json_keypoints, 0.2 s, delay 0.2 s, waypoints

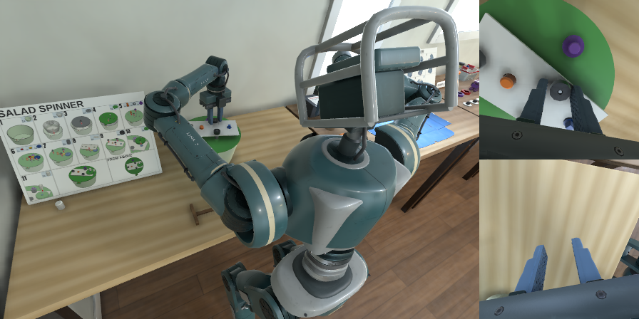R 359 -294 203, 0 0 -100, -93 -38 0, 34. L 531 91 156, 0 1 -100, 20 -98 -1, 31. Base. Camera -211 410 695, 63 -38 -68, -45 -89 9
{"right": {"points": [359.0, -292.9, 323.1, 383.7, -283.4, 203.1, 334.0, -303.7, 203.2]}, "left": {"points": [531.0, 89.8, 275.5, 536.0, 65.7, 155.4, 525.6, 115.4, 155.7]}, "base": [0.0, 0.0, 0.000]}

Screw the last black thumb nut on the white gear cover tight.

{"right": {"points": [360.0, -291.8, 323.3, 384.1, -282.5, 203.0, 334.3, -302.9, 203.5]}, "left": {"points": [530.5, 90.4, 274.7, 547.3, 71.1, 154.8, 514.5, 109.8, 154.7]}, "base": [-0.1, 0.0, 0.000]}
